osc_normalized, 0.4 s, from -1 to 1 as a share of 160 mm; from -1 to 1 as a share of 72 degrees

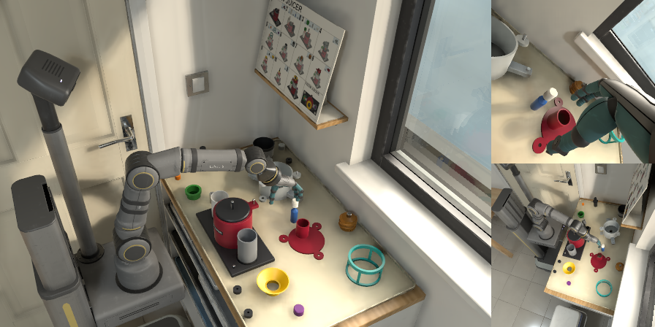R 533 -90 152, -1 1 -100, 98 -18 -1, 71, tips 13 -3 105, 18 81 105, 3 81 105. Base. Camera -72 -1032 1177, 35 70 -62, 89 -45 0

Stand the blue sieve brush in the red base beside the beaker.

[0.278, 0.114, -0.118, -0.004, 0.000, 0.000, -0.77, 0.000, 0.000, 0.000, 0.000, 0.000, 0.000, 0.000, 0.000, 0.000, 0.000, 0.000, 0.000]
